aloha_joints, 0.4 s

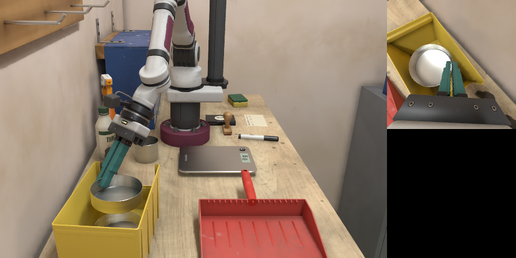R joints 10 37 105 -80 25 -85, 501 -171 120, 43 -43 -79, -70 -71 0, 4. Camera 1179 -5 514, -93 3 -38, 2 100 1
[0.166, 0.641, 1.826, -1.391, 0.440, -1.487, 0.05]

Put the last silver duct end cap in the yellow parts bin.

[0.166, 0.776, 1.829, -1.746, 0.417, -1.095, 0.00]
